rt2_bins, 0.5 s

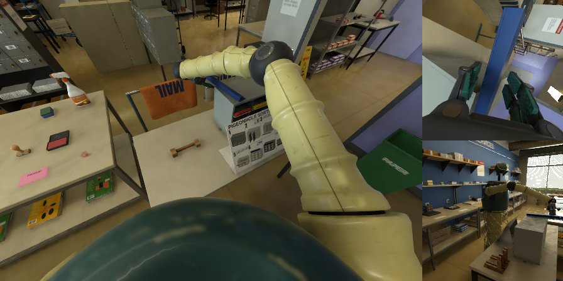R 973 119 300, 60 -63 -49, 35 -35 87, 56. Base. Head 8 51. Camera 125 10 767, 62 8 -78, 14 -99 0

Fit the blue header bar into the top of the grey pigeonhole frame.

0 128 127 123 77 80 133 128 128 128 128 128 128
